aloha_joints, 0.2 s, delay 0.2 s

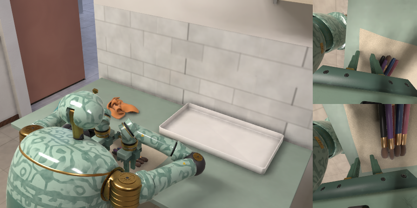R joints 103 23 -70 134 -137 138 148, 381 -73 29, -1 0 -100, 100 -1 -1, 30. L joints 104 25 -70 134 -135 136 148, 383 80 29, 0 1 -100, 100 0 0, 31. Torso joints 110. Base. Camera -439 -750 972, 72 48 -50, 57 -82 2
[1.807, 0.433, -1.228, 2.346, -2.362, 2.382, 2.581, 0.28, 1.792, 0.403, -1.215, 2.337, -2.385, 2.408, 2.585, 0.27, 0.110, 0.000, 0.000, 0.000]

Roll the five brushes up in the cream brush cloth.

[1.781, 0.441, -1.253, 2.353, -2.389, 2.360, 2.586, 0.28, 1.765, 0.414, -1.239, 2.346, -2.410, 2.386, 2.590, 0.27, 0.110, 0.000, 0.000, 0.000]
